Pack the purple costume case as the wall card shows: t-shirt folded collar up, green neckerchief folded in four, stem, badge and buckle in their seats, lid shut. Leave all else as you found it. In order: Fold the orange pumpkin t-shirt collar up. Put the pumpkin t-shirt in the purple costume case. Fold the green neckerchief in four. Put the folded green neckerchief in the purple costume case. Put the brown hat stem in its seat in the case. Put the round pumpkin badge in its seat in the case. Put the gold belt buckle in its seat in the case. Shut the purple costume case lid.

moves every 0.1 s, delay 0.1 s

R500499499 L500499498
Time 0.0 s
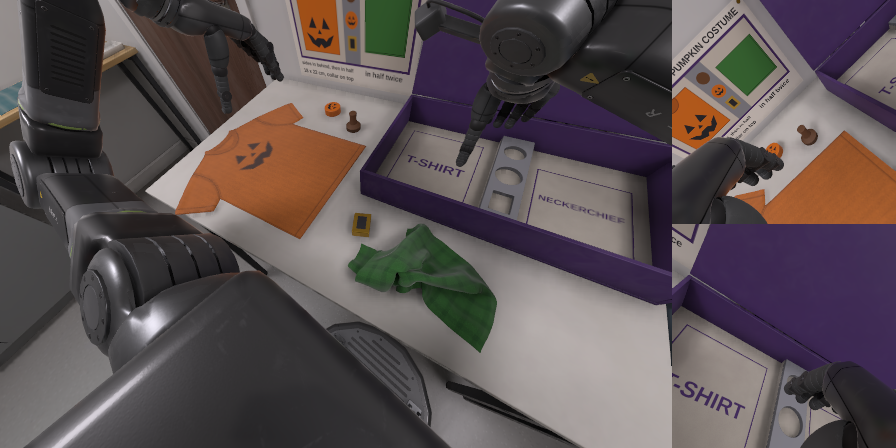C559 R554567329500600500565500576096t515488623i521606624m504606625r487607622l472604602e593538256 L460550355500600500434500425096t515512623i521394624m504394625r487393622l472396602e391553314 E540552

R500496498e498494500 L500496498
R499490498e498482496 L499491498e501497501
R499482497501500500500e497470493 L499483498501500500500e501491502
R500476497e495464491 L499476497e501485502
R500471498e493460490 L500472497e501478501
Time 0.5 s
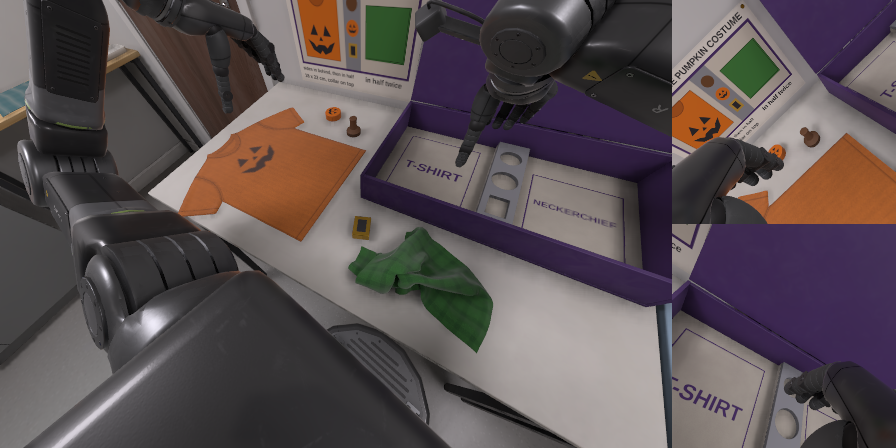C558 R556566331500600500566500576096t515488623i521606624m504606625r487607622l472604602e594533256 L462550357500600500434500425096t515512623i521394624m504394625r487393622l472396602e393554317 E540552

R500469499e492459491 L500469498e500473500
R500473498e492463492 L501473499500500500500e498474498
R501474499e493466493 L501474499e498474497
R501476499e493468494 L501475499e497475497
R501478499e493472495 L501477499e498477497
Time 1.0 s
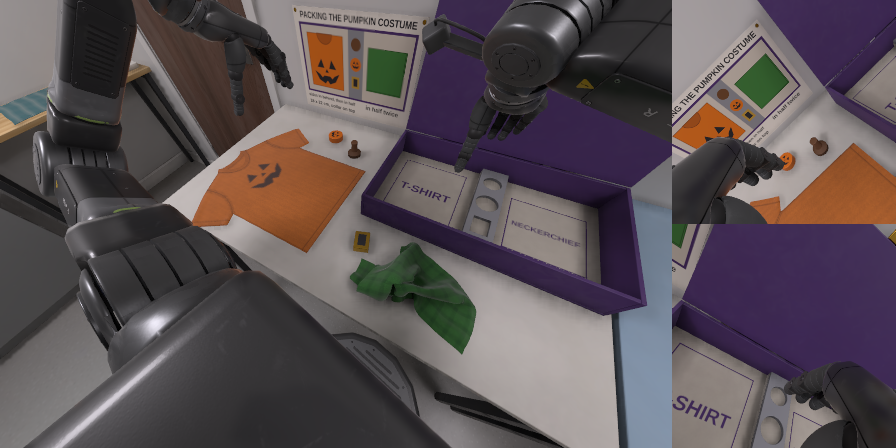C555 R561566336500600500566500575096t515488623i521606624m504606625r487607622l472604602e596529257 L467550363500600500434500425096t515512623i521394624m504394625r487393622l472396602e398555323 E540552

R501477499e493472496 L501477499e498477498
R501477499e494473496 L501477499e498477498
R500480499e494476497 L501480499e499481498
R500482499e495478498 L501481499e498481498
R500479499e494475497 L501478499e499478497
